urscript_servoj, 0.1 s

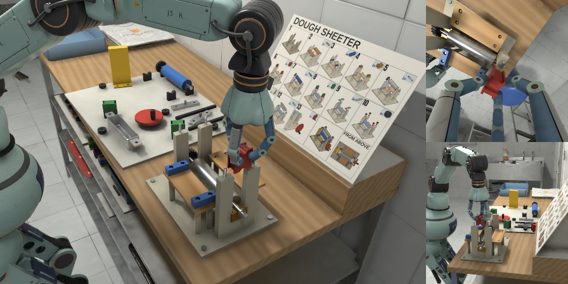R joints 53 46 45 8 86 37, 396 -502 225, 1 4 -100, -1 -100 -4, 27, tips 0 -26 147, 16 12 145, -16 12 145. Torso joints 280. Base. Camera 13 -978 660, 46 69 -56, 84 -54 2
servoj([0.9235, 0.8056, 0.7838, 0.1377, 1.5024, 0.6462])
rq_move(206)
set_thumb([0.000, -0.026, 0.147])
set_index([0.016, 0.012, 0.145])
set_middle([-0.016, 0.012, 0.145])
set_torso([0.280])
set_base([0.000, 0.000, 0.0000])

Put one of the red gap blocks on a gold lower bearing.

servoj([0.9228, 0.8157, 0.7708, 0.1381, 1.5117, 0.6518])
rq_move(232)
set_thumb([0.000, -0.018, 0.144])
set_index([0.011, 0.007, 0.143])
set_middle([-0.011, 0.007, 0.142])
